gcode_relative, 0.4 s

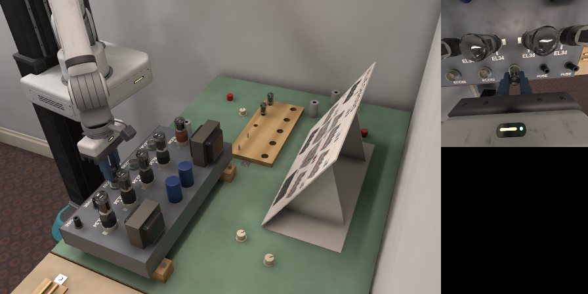R 469 -291 135, 0 0 -100, 15 -99 0, 19. Base. Camera 1132 -745 795, -47 63 -62, 83 56 -6

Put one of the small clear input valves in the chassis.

G91 G1 X0.2 Y-0.1 Z-11.8 A0.0 B0.0 C0.0 S0.2
